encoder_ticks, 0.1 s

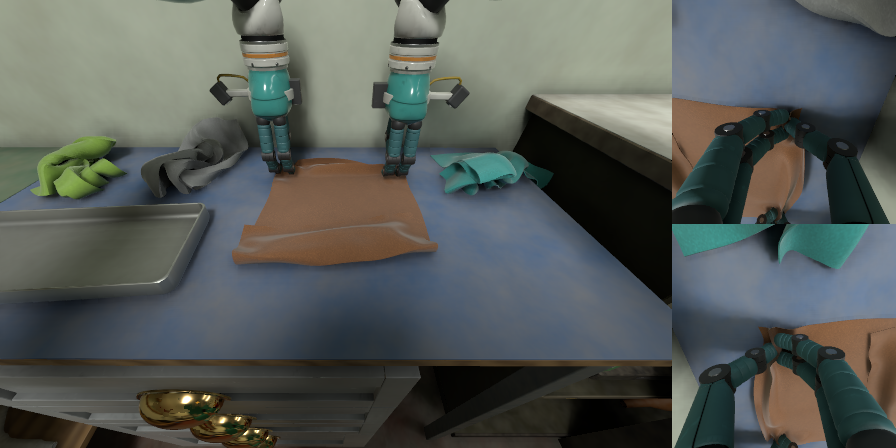R joints 81 28 -74 58 83 -81 -135, 556 -97 837, -2 -1 -100, -100 -1 2, 0, tips 0 -15 143, 12 -2 144, -12 -2 144. L joints 79 26 -68 54 78 -83 -137, 567 92 839, -2 0 -100, 100 0 -2, 0, tips 0 9 145, 12 -3 143, -12 -1 146. Torso joints 487. Base. Head 0 43. Camera 191 0 1049, 73 0 -68, 0 -100 0
2967,2372,1206,2712,2990,1123,515,0,0,-15,143,12,-2,144,-12,-2,144,2950,2341,1271,2661,2940,1099,487,0,0,9,145,12,-3,143,-12,-1,146,487,0,0,2048,2050,2537

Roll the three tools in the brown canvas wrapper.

2967,2375,1206,2718,2991,1120,517,0,0,0,137,12,-12,139,-12,-13,138,2950,2344,1270,2668,2940,1095,491,0,0,-11,134,12,5,139,-12,17,137,486,0,0,2048,2050,2536
